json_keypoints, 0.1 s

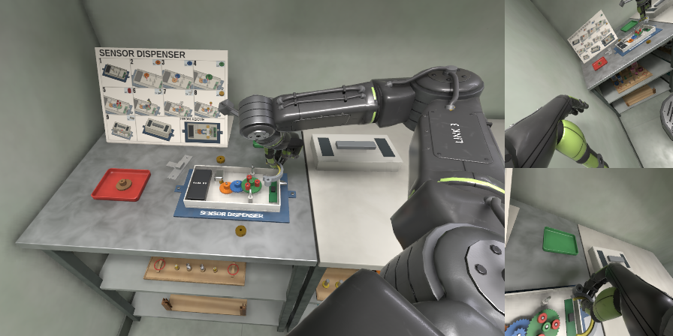R 424 -371 898, 1 0 -100, 23 -97 0, 5, tips 15 36 124, 24 57 125, 6 57 125, -10 43 56, -22 42 51. L 267 414 1075, 0 0 -100, -85 53 0, 96, tips 15 12 123, 21 -106 124, 4 -106 125, -13 -107 122, -28 -104 102. Base. Head -36 45. Camera 86 -47 1343, 57 -41 -71, -59 -81 0
{"right": {"points": [423.7, -371.9, 1018.4, 421.5, -359.1, 898.5, 427.3, -383.6, 898.4], "thumb": [15.1, 36.5, 123.8], "index": [23.6, 56.7, 125.4], "middle": [6.4, 56.8, 125.2], "ring": [-10.4, 43.2, 55.5], "little": [-22.0, 42.1, 51.2]}, "left": {"points": [267.6, 413.9, 1195.2, 218.1, 444.6, 1075.3, 316.7, 383.6, 1075.0], "thumb": [15.0, 12.0, 123.1], "index": [21.1, -105.7, 124.2], "middle": [4.0, -106.2, 125.3], "ring": [-12.5, -106.9, 121.5], "little": [-28.1, -104.4, 102.2]}, "base": [0.0, 0.0, 0.000], "head": [-0.628, 0.788]}

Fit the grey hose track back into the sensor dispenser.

{"right": {"points": [445.7, -342.2, 1013.0, 444.5, -331.0, 893.1, 449.2, -350.4, 892.9], "thumb": [17.0, 51.1, 118.4], "index": [22.0, 48.5, 122.5], "middle": [5.5, 50.1, 122.4], "ring": [-10.6, 43.5, 55.3], "little": [-21.6, 41.8, 51.5]}, "left": {"points": [268.3, 414.8, 1194.7, 218.8, 445.3, 1074.8, 317.4, 384.2, 1074.6]}, "head": [-0.625, 0.788]}
